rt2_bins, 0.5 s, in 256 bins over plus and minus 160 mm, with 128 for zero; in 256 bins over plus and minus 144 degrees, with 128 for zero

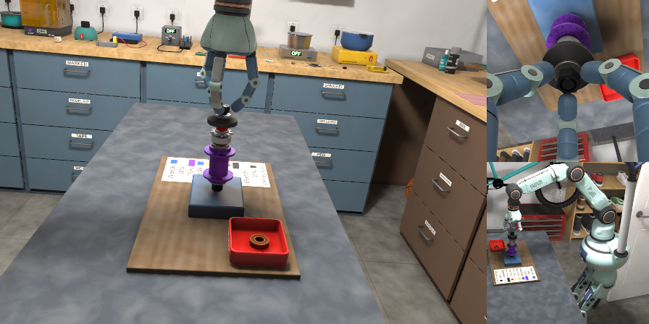R 561 95 1068, -1 -1 -100, 72 -69 0, 26, tips 0 -21 146, 18 11 147, -18 10 147. Base. Camera 606 -622 1271, 0 92 -40, 99 4 9

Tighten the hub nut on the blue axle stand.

0 128 128 128 129 128 184 207 128 128 128 128 128 128 128 128 128 128 128 128
